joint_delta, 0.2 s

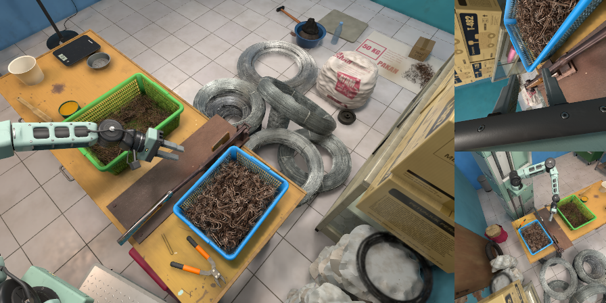R joints -60 77 -65 106 16 21 -24, 773 -148 206, 37 -75 -55, -44 38 -81, 36. Torso joints 763. Camera 432 -508 996, 46 23 -86, 43 -90 -1

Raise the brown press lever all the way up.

R514522504463542554564500
